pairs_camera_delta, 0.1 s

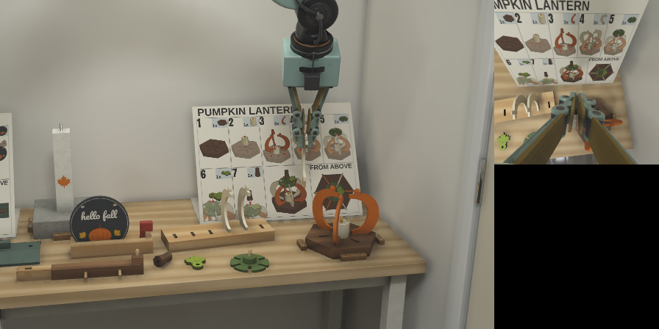R 133 -64 1758, -1 77 64, 100 0 2, 5. Camera 728, 2 -95 -31

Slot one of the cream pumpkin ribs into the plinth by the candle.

position x=+46 y=-23 z=-6 rotation rx=-0.2 ry=+7.6 rz=+2.5 grip=-5
